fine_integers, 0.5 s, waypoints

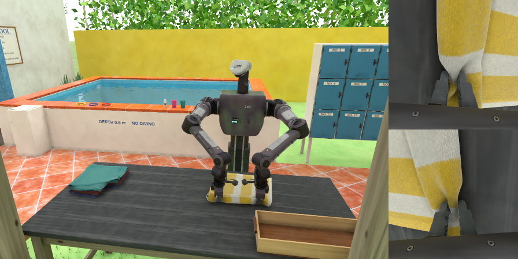R 476 -108 30, -29 0 -96, 96 1 -29, 14. L 461 110 30, -28 0 -96, -96 0 28, 13. Base. Camera 1750 -44 898, -93 -15 -34, -16 99 -1
47584,-10831,2984,-20591,-20681,2953,1407,46081,10984,3032,20647,-20665,-2950,1298,0,0,0

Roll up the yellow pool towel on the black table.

52207,-10858,3152,-21254,-21342,1866,1007,50599,11058,3157,21258,-21308,-1908,898,1,1,0
